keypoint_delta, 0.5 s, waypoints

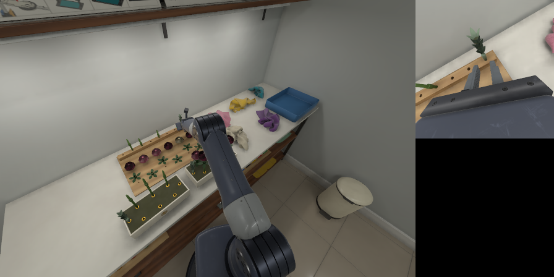R -169 687 781, -30 64 71, 92 -1 39, 26. Base. Camera 774, 0 72 69, 100 0 0

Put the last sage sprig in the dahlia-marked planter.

R480528546 B500500500
